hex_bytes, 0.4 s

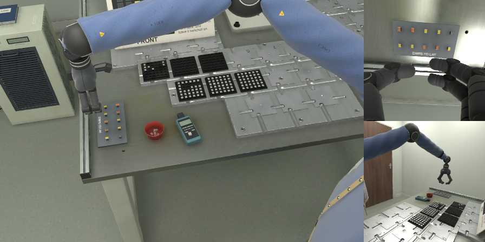R -319 927 839, 0 100 0, 17 0 -98, 22, tips 0 -27 159, 15 17 160, -15 17 160. Base. Camera 1046, -3 77 63, 100 3 0

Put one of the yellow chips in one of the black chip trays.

7FC7FC806800800800E9F80083D8018008008008007F07FA800800800
